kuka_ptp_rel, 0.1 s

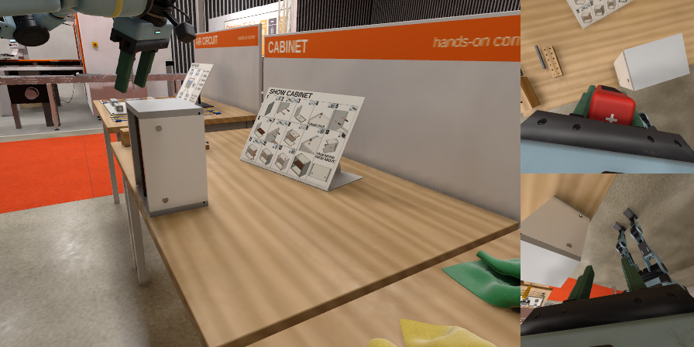R joints 83 38 -63 76 101 -105 82, 486 -225 1090, -26 35 -90, -68 -73 -8, 50. L joints 86 31 -51 87 70 -103 16, 556 193 1185, 31 -17 -94, -50 -87 -1, 42. Torso joints 519. Base. Camera 387 -910 1139, 45 83 -33, 88 -48 1

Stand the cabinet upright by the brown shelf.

R: PTP_REL {A1 2.45, A2 -1.34, A3 -4.88, A4 1.17, A5 -1.26, A6 -0.12, A7 -3.61}
L: PTP_REL {A1 0.05, A2 -0.01, A3 0.01, A4 0.06, A5 -0.01, A6 -0.04, A7 0.05}
L: GRIP(31.9)
